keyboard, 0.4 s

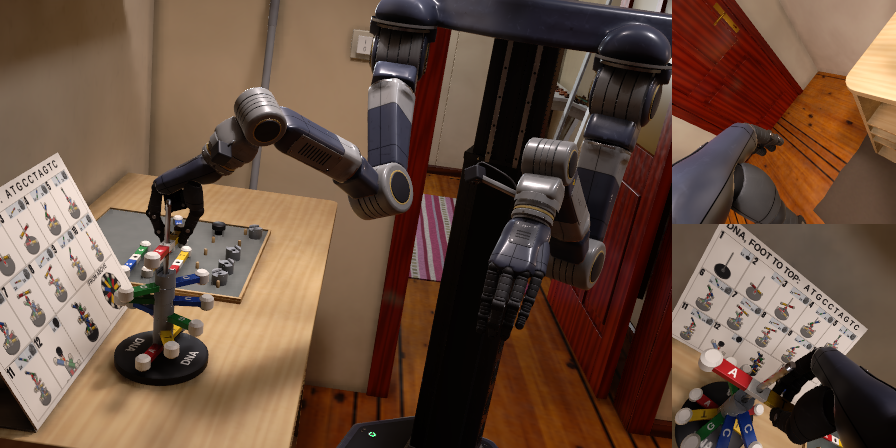R -202 456 1074, -2 100 -3, -99 -2 13, 10, tips 15 33 124, 24 58 125, 6 58 125, -10 43 56, -22 42 51. L 292 466 952, 0 100 0, 41 0 91, 96, tips 15 12 123, 21 -106 124, 4 -106 125, -13 -107 122, -28 -104 102. Base. Camera 1417, 4 35 93, 99 -12 0

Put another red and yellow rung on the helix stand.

R> d3 f31 e5 x10
